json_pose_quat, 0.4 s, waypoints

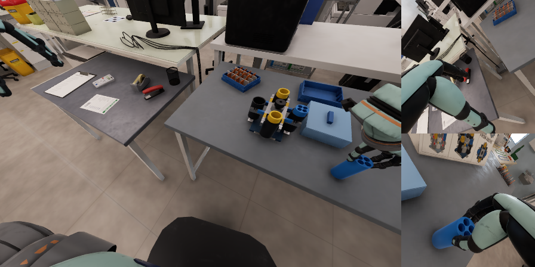R 431 -330 91, 0 -1 -100, 5 -100 1, 30, tips 13 19 104, 17 61 105, 2 62 105. L 319 388 324, 0 0 -100, -100 0 0, 81, tips 13 10 103, 18 -89 104, 3 -90 105. Base. Camera 177 23 439, 56 20 -80, 26 -96 -5
{"right": {"position": [0.431, -0.330, 0.091], "rotation": [0.003, 1.000, 0.023, -0.001], "gripper": 0.030, "thumb": [0.013, 0.019, 0.104], "index": [0.017, 0.061, 0.105], "middle": [0.002, 0.062, 0.105]}, "left": {"position": [0.319, 0.388, 0.324], "rotation": [0.001, 0.707, -0.707, 0.000], "gripper": 0.081, "thumb": [0.013, 0.010, 0.103], "index": [0.018, -0.089, 0.104], "middle": [0.003, -0.090, 0.105]}, "base": [0.000, 0.000, 0.000]}

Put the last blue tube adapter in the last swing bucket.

{"right": {"position": [0.457, -0.290, 0.148], "rotation": [0.003, 0.999, 0.054, -0.001], "gripper": 0.016, "thumb": [0.014, 0.036, 0.100], "index": [0.018, 0.050, 0.103], "middle": [0.004, 0.056, 0.104]}}
